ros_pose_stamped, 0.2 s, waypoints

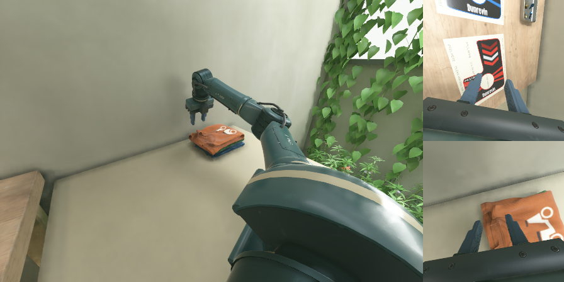R 524 -625 142, 34 -25 -91, -38 -92 11, 45. L 445 250 192, 60 -17 -78, 61 -54 58, 44. Base. Head -56 28. Camera 80 -76 407, 49 -73 -47, -83 -56 0
right_pose: {position: {x: 0.5244, y: -0.6252, z: 0.1418}, orientation: {x: 0.960, y: -0.178, z: 0.194, w: 0.094}}
right_gripper: {position: 0.0452}
left_pose: {position: {x: 0.4451, y: 0.2497, z: 0.1921}, orientation: {x: 0.843, y: 0.426, z: 0.241, w: 0.223}}
left_gripper: {position: 0.0439}
base: {forward: 0.0000, left: 0.0000, turn_left: 0.000}
head: {pan: -0.979, tilt: 0.489}

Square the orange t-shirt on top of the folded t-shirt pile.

right_pose: {position: {x: 0.5116, y: -0.6266, z: 0.1567}, orientation: {x: 0.959, y: -0.175, z: 0.203, w: 0.091}}
right_gripper: {position: 0.0502}
left_pose: {position: {x: 0.4451, y: 0.2496, z: 0.1922}, orientation: {x: 0.843, y: 0.426, z: 0.241, w: 0.223}}
head: {pan: -0.978, tilt: 0.489}
